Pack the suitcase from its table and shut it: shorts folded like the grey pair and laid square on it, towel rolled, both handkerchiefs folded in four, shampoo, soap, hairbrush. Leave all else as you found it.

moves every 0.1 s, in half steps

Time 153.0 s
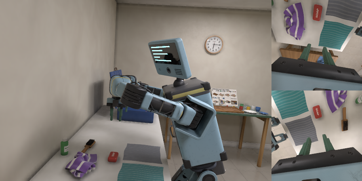C509 R485592578498599486401500513040e513561653 L478592523498599486599500487040e501541456

B500509500
B500508500
B500507500
B501507500
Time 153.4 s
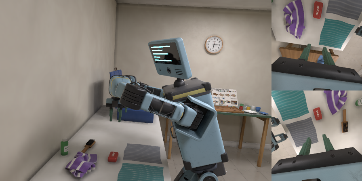C509 R484592574498599486401500513040e513561650 L477592519498599486599500487040e501541453

B501506500
B500505500
B500504500
B500503500
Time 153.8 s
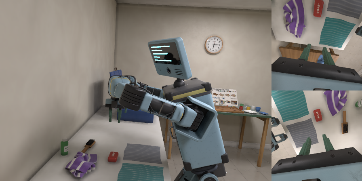C509 R484592572498599486401500513040e512561648 L477592517498599486599500487040e501541451

B500502500
B500502500
hold
hold
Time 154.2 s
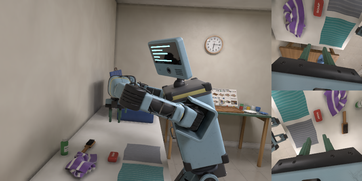C509 R484592571498599486401500513040e512561647 L477592516498599486599500487040e501541450

hold
hold
hold
hold
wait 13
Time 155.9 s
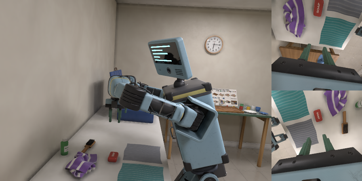C509 R484592571498599486401500513040e512561647 L477592516498599486599500487040e501541450

R487512494500498500495 L498512492502500504495
R472524488500496500500 L496526485505500511500
R456540480498494499500 L491542474508500517500
R446550476497492501500 L488550468508500520500
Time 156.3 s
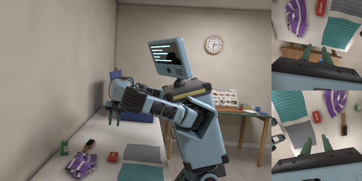C509 R478597569499599486400500510035e510564643 L476597513491599489599508487035e502543444

R445556475499490502500 L488556468509500523500
R446556476499490502500 L487556472510498524500
R448558480497490501500 L486556474510498524500e520532456
R450558481497490501500 L485556476509500523500e521528458
